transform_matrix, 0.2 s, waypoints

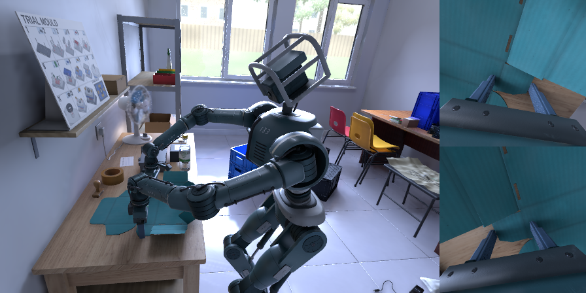R 563 -185 15, -2 5 -100, 8 100 5, 71. L 563 82 14, 0 -5 -100, -11 99 -5, 71. Base. Camera 370 893 703, -10 -92 -38, -99 9 6
right matrix: -0.996 0.085 -0.022 0.563 0.084 0.995 0.053 -0.185 0.026 0.051 -0.998 0.015; gripper: 0.071
left matrix: -0.994 -0.107 -0.002 0.563 -0.107 0.993 -0.047 0.082 0.007 -0.047 -0.999 0.014; gripper: 0.071
base: 0.000 0.000 0.000

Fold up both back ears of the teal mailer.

right matrix: -0.990 0.073 -0.121 0.565 0.064 0.995 0.071 -0.180 0.125 0.062 -0.990 0.016; gripper: 0.070
left matrix: -0.989 -0.103 -0.107 0.565 -0.097 0.993 -0.063 0.078 0.113 -0.052 -0.992 0.018; gripper: 0.070
